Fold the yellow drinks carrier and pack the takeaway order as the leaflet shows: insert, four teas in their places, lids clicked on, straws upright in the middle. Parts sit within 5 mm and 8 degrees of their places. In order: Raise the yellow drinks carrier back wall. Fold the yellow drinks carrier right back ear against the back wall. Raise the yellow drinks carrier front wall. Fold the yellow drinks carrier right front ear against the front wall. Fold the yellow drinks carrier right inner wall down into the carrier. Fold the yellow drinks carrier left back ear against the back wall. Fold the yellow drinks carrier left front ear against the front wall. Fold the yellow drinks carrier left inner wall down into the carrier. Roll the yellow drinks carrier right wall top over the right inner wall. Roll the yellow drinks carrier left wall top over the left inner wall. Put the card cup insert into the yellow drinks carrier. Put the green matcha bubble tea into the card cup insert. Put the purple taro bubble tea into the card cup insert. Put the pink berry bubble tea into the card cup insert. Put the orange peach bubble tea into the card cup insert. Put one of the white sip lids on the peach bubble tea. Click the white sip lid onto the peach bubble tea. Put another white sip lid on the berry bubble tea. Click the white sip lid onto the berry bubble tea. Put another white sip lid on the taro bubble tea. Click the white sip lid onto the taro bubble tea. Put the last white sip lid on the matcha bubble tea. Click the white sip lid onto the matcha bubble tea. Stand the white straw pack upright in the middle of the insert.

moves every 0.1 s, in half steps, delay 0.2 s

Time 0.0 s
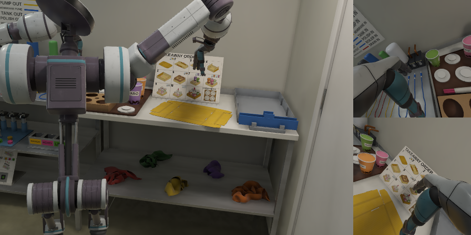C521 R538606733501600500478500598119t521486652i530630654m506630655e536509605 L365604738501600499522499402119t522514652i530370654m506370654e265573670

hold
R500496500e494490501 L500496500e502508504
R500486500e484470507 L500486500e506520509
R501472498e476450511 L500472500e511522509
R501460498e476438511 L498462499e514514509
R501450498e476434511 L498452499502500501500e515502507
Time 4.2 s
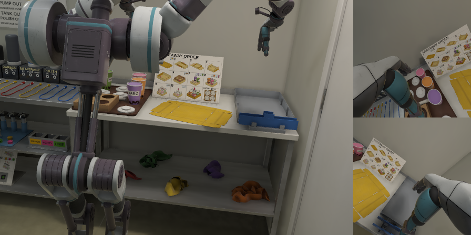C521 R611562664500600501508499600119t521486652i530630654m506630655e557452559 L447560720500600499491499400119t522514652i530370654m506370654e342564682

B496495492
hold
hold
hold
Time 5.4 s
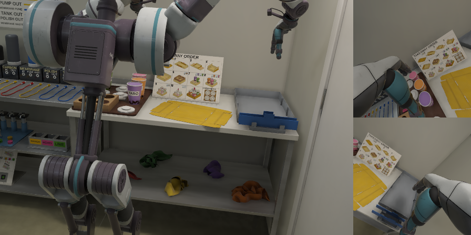C521 R619562653501600501513499599119t521486652i530630654m506630655e563452547 L459561716500600499487499401119t522514652i530370654m506370654e355564682

R454584566525502497500t500501500i500497500m500498500 L554582527496512500500t500495501i500502500m500501500e516518501
R451582566525502497500t500500499i500497500m500496500 L553582529496512500500t499500500i500501500m500503500e528536501
R449580565525502497500t500498499i500500499m500496500 L551584528496514500500t500499501i500502501m500504500e531542500
R448580564523502498500t500504500i500497500m500496500 L549582527496514500500e531540500
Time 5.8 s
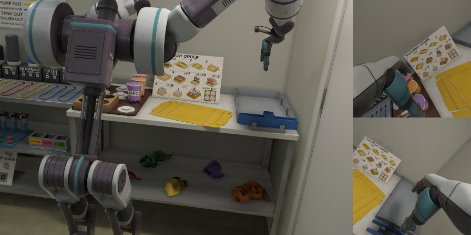C521 R610578666502599517514483598107t521496654i530621655m506626655e575463544 L469576721498600496478495402117t522509653i530373654m506371654e355561683

R449580565517502499500t500506500i500496500m500495500 L551582525496512500500t500498500i500503500e533538500
R453580567i500497500m500496500 L551582528497512501500t500497501i500501500e534536498
R452580569502502501500t500504500i500496500m500495500 L551584528497512501500t500489502i500505501m500503500e537536497
R456574567494504501500t500505500m500495500e522540589 L547578527496512500500t500498500i500501500e534532498
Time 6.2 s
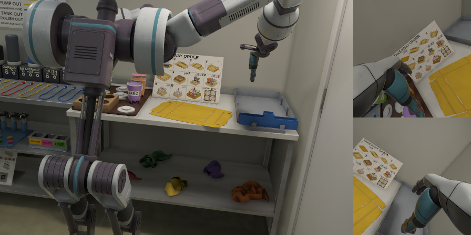C521 R600594679503596529515471594101t521498653i530618655m506620655e590482545 L479593726496600492470491405113t521509653i530376655m506375654e362568683

R459568562490504501500t500505500i500497500m500495500e513534591 L544574523496512500500t500496501i500505501
R462560556487502501500t500504500i500495500m500494500e502522594 L541566521498510499500t500486503i500511502m500506501
R464558553485502502500t500504500i500492500e490510602 L540562518498510499500t500503499i500500499m500502500
R467558552482502503500t500504500i500491500m500495500e475500614 L538562519498510499500t500504499i500498499
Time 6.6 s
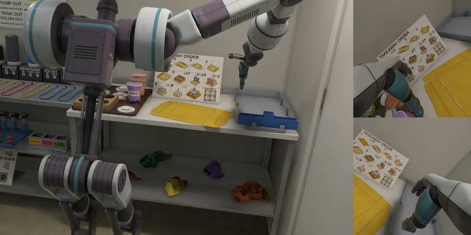C521 R591608693503597524517476596090t522504653i530615655m506614655e594491563 L488609731494599489462487408104t521503655i530379656m506377654e370575683

R465558559479500503500t500504500i500497500m500495500e452484635 L538564522497510501500t500513497i500492498m500499500
R463560562473500505500t500504500i500497500m500495500e430476657 L540568523497510501500t500504498i500499499
R467548552477502502500t500504500i500497500m500495500e435484629 L533554519498508499500t500498500i500503500m500502500
R480526528t500504500e472502560 L517528511t500480503i500513502m500507500
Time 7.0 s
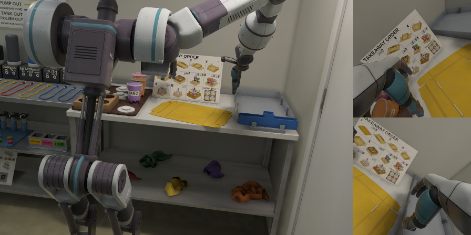C521 R584621703501600510518490598079t522508653i530607655m506608655e589490587 L496621734492599487456485412106t522506654i530379655m506379655e378579682

R495506504497500501500t500506500i500497500e507514500 L504506500t500499500i500499500m500500499
Rt501516499i500491499m500494499e525520476 Li500497500m500498500
Rt500501500i500500499m500499500e527520472 L502496494i500494499
Rt500496500i500502500e530526472
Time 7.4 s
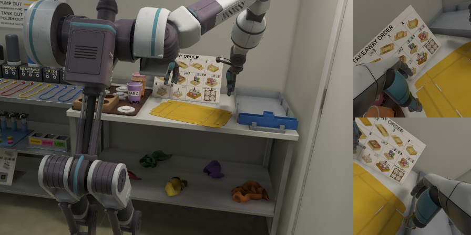C521 R580626708500600501519499598069t522514653i530603655m506604655e581489604 L499627737493599486454484413093t521497655i530384656m506382654e382582682

Rt499492500e531530470
Re533534466
Re534538465
Re536544461
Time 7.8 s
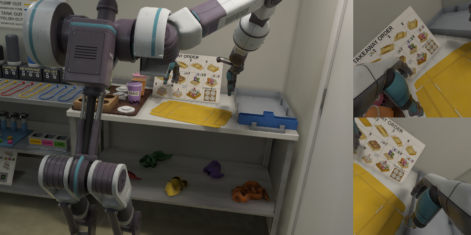C521 R580626708500600501519499598069t521513653i530603655m506603655e587494599 L499627736493599487454485413103t521504654i530381655m506380655e382582681

Re537550460
R495514511494500501500t500503500i500497500m500497500e520546494 L508514505499502502500t500501500i500499500
R478542538482502503500t500505500i500498500m500499500e482522566 L525544516497506501500t500495501i500502500m500502500
R464568560473502505500t500502500i500500499e450514624 L537570521496508502500t500499500i500501500
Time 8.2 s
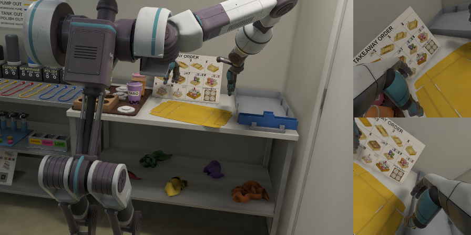C521 R580626708500600501519499598070t521513653i530603655m506603655e593502592 L499626736493599487454485413103t521504654i530381655m506380655e382582681

R460578567476500504500t500503500i500498500m500497500e440518632 L536578522497508501500t500495501i500503501
R467582552482500503500t500508500i500495500m500496499e454536603 L527578517t500503499i500499500
R477578533t500500501i500499500m500499499 L521574508500502500500t500501500
R487564518t500501500i500499500m500499500 L515558502t500491501i500505500m500504500
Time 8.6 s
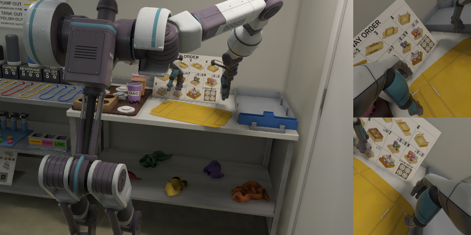C521 R573640718497599485519516597063t521517653i530601654m506600655e586507611 L506640740491598484449482416098t522501654i530382655m506382655e390585680

R495536508t500497500 L509532501t500479502i500513501m500507500
Ri500499500 Lt501476501i500515501m500508500
Lt500509498i500495499m500496500
hold
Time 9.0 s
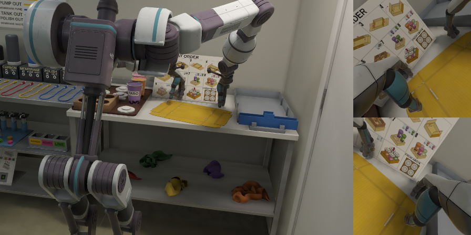C521 R570651722496598482519518596060t521518653i530599655m506598655e581515622 L508650741490598484449482416080t522489655i530390656m506387655e395590678

hold
hold
R503504499 L501504498
R501512498 L503514495501500498500
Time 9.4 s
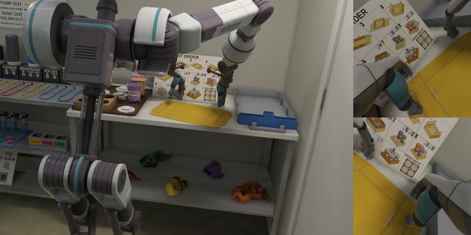C521 R570650722497598483519517597060t521518653i530598655m506598655e581514622 L508650741491598485449482416098t522501653i530383655m506382655e394590678

R499522497 L508522491
R497526498 L509526489
R498524499 L508522491500502500500
R500516500 L503518495
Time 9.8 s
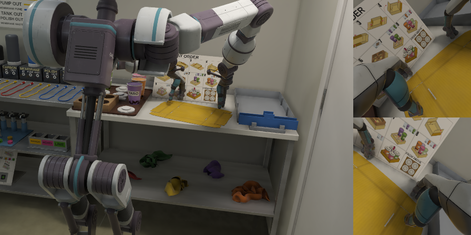C521 R570653721497598483519517597060t521518653i530598655m506598655e581516623 L509652740491599485449483416100t522502653i530382655m506382655e394592677

R499508497 L500510496
R498508492 L496506491
R494506487 L493508484500498500500
R492506483498498499500 L489506476500496500500m500501500
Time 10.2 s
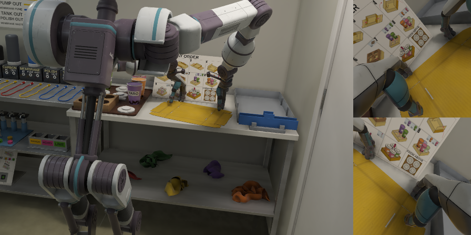C521 R570656721496599483519517597060t521518653i530598654m506598655e581517624 L510655738491599486448483416100t522502653i530382655m506381654e395593676

R489506479498494499500 L484506466499492502500
R484506476498488499500 L477506455499488502500m500502500
R478506472497484501500 L473506445497486501500m500502500
R473506469497480501500i501498501 L471504441497484501500m500503500
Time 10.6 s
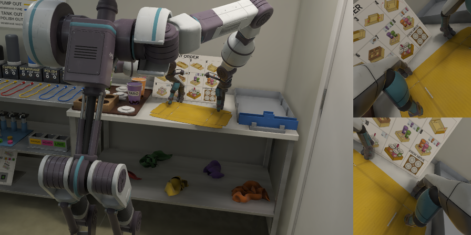C521 R568656718497599484517516597061t521518653i529599654m506598655e581516623 L507656733492599487452484414101t522502653i530382655m506380654e391596676

R472504466497480501500 L470504439497484501500m500502501
R472506461497480501500 L471504434496484502500m500502501
R473506457497482501500 L473506431496484502500
R478506453497486501500 L477506428496486502500
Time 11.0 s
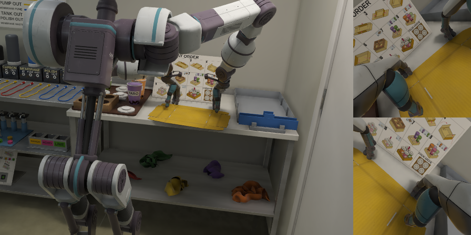C521 R563656712500599484504516599060t521518653i530598655m506598655e583515620 L502656721495599486461485409100t522503653i530382655m506382654e383601674

R487506454 L481506433496488502500
R492506460i500498499 L487506442
R495506471 L493506458
R498506485i500499499 L497506479m500501500
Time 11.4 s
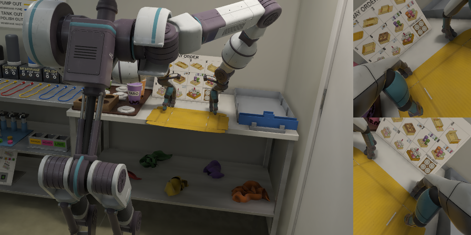C521 R560656704501599484496516599060t521518653i530598655m506598655e587514614 L498656707496599486470485406100t522503653i530382655m506382655e377606671

hold
L498506499
hold
R497502505496500500500 L499500497497500501500
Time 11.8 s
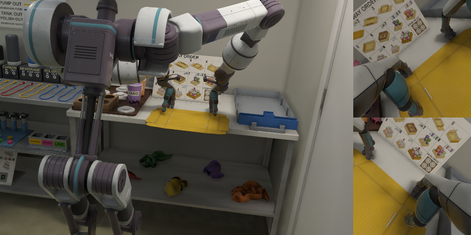C521 R559656701501599484496516599059t521518653i530597654m506598655e589515611 L497656704495599485470485406100t522503653i530382655m506382654e376607670

R490496520491504499500t500505500i500498501m500498500e470482540 L503488492500498500500m499501501
R476490534486508500500t501511499i500494500m500497499e464486550 L508480472506496499500
R462490538478510501500t501518498i499490499m500494499e469502549 L519484436514492497500m500499500e515510495
R456492532474512500500t500498500i500501500m500499500e473514547 L529496402519488496500e526524485
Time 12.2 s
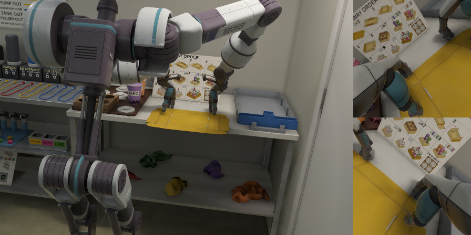C521 R558655703500598480498520598056t521520653i530596655m506597654e587513614 L498654702496599486471485406100t522503653i530382655m505383655e376607670

R451492526473514502500e471518550 L537502386525486494500e540534478
R450494523472514503500e472526548 L539502383527486495500e553538476
R447496524470514502500e471534550 L538504384527486495500e564538474
R454498521473512502500m500501500 L530506403521488497500e559532474
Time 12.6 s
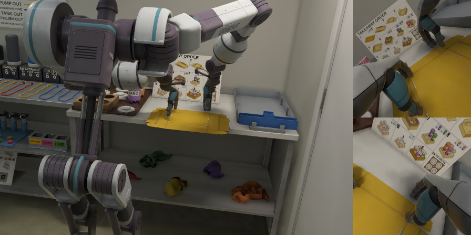C521 R549653709497593463507537593052t522522653i530594655m506595654e580515624 L503653684500600500479500402100t522503653i530382655m506382655e380611667

R471498512 L518514445e535520482
L505520482e513510491
L499522497
R502500494 L500516500500500500500
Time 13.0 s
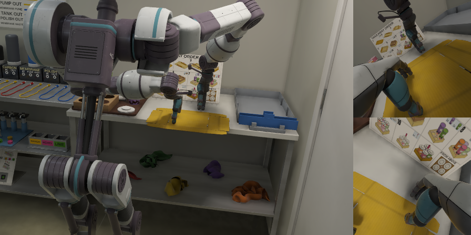C521 R541653712493586450512551585055t521520653i530595655m506596654e575520632 L508654669502599513485513402100t522503653i530382655m506382655e391618662

R498500480 L502510501
R496502469
R493502462 L500504500t500499500
R494500468 L499506502497500501500
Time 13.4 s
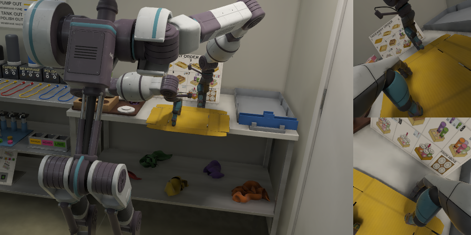C521 R541653709493586450512550586055t521520653i530595655m506596654e575519631 L508657668502599512485513402100t521503653i530382655m506382655e391619662

R497500482 L501512503492500502500
R499494487 L500518504486500503500
R498476480 L500524504482500503500
R494464465 L500526504485500502500t501499501
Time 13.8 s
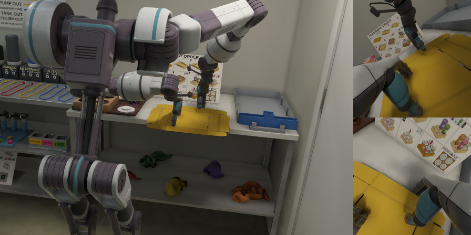C521 R540653703493587450512550586056t521520653i530597655m506596654e577517629 L509657669501600509485509402100t521503653i530382655m506381654e391619661

R491464454i500497500 L499526502t501498501
R491474447i500496500m500497500 Lt502497501
R490492444 L498524499497500501500
R492508445m500496499 Lt503497501m500500502
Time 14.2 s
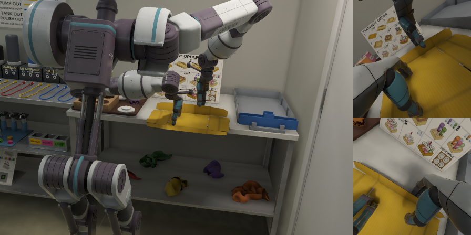C521 R539646696493587451512550586058t521520653i530598655m506598655e580512623 L509658669500600502485502401101t520504653i530382655m506382653e391620661

R493524451i499496499m500496499
R496526462m500495499 Lt504496501
R499520478
Ri500497500 Lm499499502
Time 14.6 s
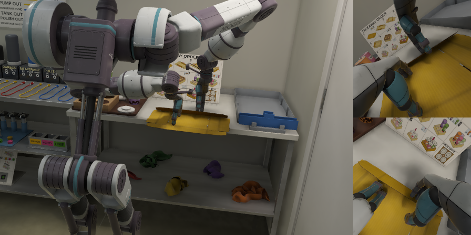C521 R537648686493587451512549586055t521520653i530596654m506595654e583509618 L509658669500600501485501401101t520504653i530382655m507382654e391620661

Ri501496500 Lt505495501
Lm498499502
R507508500494500501500 L497526501
R521496523497502501500i501495501m500498501 Lt506495501m498499501
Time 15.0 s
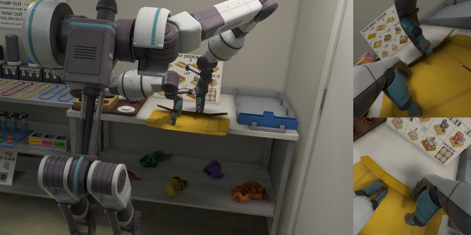C521 R537648685493588452512548587056t521520653i529597654m506595654e584509617 L509658669500600501484501401101t520503653i530382655m507382655e391620661

R540490542500502500500m500499501
R558498551508496498500i500499500
R570516539513490499500i500502500m500501500 Lt506495500
R580526522517488499500i500503500m500502500 Lt507495500
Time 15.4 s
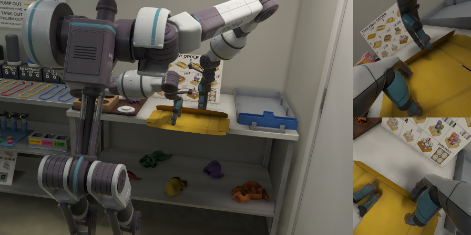C521 R542646690493588453513547587053t521520653i530593655m506594655e584510616 L509658669500600501484501401100t520503653i530382655m506381655e390620661

R587526505520486498500
R593524488523484498500 Lm498500501
R585518471523486498500
R556504453517490499500 Lt507494502
